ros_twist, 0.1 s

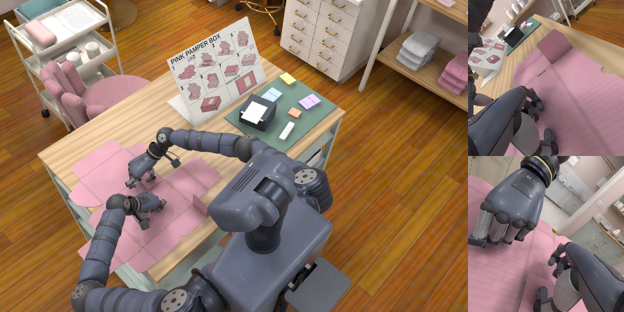R 635 -44 851, 4 17 -99, 19 97 17, 26, tips 16 19 106, 16 75 108, 6 43 74, -10 40 66, -21 39 60. L 509 6 837, 1 1 -100, -2 100 1, 21, tips 17 -21 105, 17 -71 105, 6 -44 73, -10 -41 64, -22 -39 59. Base. Camera -181 371 2233, 39 -44 -81, -72 -69 3

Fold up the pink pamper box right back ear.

right_twist: {linear: {x: 0.008, y: -0.011, z: 0.210}, angular: {x: 0.00, y: 0.00, z: 0.00}}
right_gripper: {position: 0.026}
right_thumb: {thumb_x: 0.011, thumb_y: 0.003, thumb_z: 0.000}
right_index: {index_x: 0.000, index_y: 0.000, index_z: 0.000}
right_middle: {middle_x: 0.000, middle_y: 0.000, middle_z: 0.000}
right_ring: {ring_x: 0.000, ring_y: 0.000, ring_z: 0.000}
right_little: {little_x: 0.000, little_y: 0.000, little_z: 0.000}
left_twist: {linear: {x: 0.000, y: 0.000, z: 0.000}, angular: {x: 0.00, y: 0.00, z: 0.00}}
left_gripper: {position: 0.025}
left_thumb: {thumb_x: 0.000, thumb_y: 0.000, thumb_z: 0.000}
left_index: {index_x: 0.000, index_y: 0.000, index_z: 0.000}
left_middle: {middle_x: 0.000, middle_y: 0.000, middle_z: 0.000}
left_ring: {ring_x: 0.000, ring_y: 0.000, ring_z: 0.000}
left_little: {little_x: 0.000, little_y: 0.000, little_z: 0.000}
cmd_vel: {linear: {x: 0.000, y: 0.000}, angular: {z: 0.00}}
